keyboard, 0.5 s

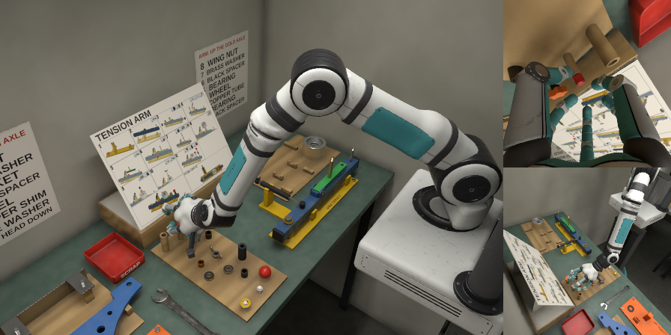R -193 864 874, -51 64 57, -43 -77 48, 63, tips 0 -49 146, 23 -7 146, 20 28 146, -20 28 146, -24 -7 146. Base. Camera 953, 1 61 79, 100 -2 0

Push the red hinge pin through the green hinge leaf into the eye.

> d1 f24 x1
